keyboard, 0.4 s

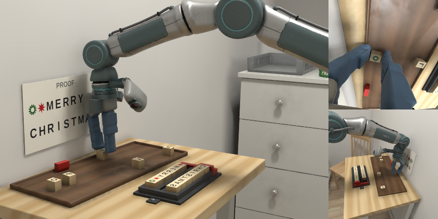R -143 358 1243, 8 100 -6, 75 -10 -65, 30. Camera 394, 0 20 98, 100 -1 0

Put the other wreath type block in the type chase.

> f8
